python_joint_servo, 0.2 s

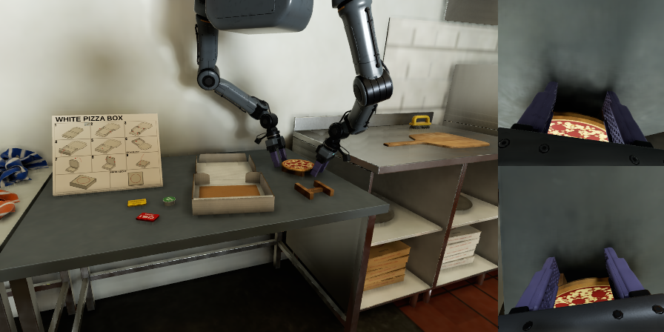R joints 8 21 -39 70 -47 -34 -11, 334 -103 21, 0 38 -93, -100 0 0, 60. L joints 12 22 -47 69 -45 -31 -5, 335 86 21, -1 -38 -93, 100 -1 0, 60. Torso joints 681. Base. Camera -880 -618 461, 77 56 -31, 60 -80 2
right.servo_j([0.132, 0.366, -0.678, 1.218, -0.828, -0.598, -0.196])
right.gripper.move(0.060)
left.servo_j([0.204, 0.384, -0.826, 1.210, -0.794, -0.546, -0.093])
left.gripper.move(0.060)
torso.move(0.681)
base.move(0.000, 0.000, 0.000)

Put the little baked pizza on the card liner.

right.servo_j([0.135, 0.349, -0.690, 1.205, -0.809, -0.605, -0.201])
left.servo_j([0.207, 0.364, -0.837, 1.194, -0.776, -0.553, -0.099])
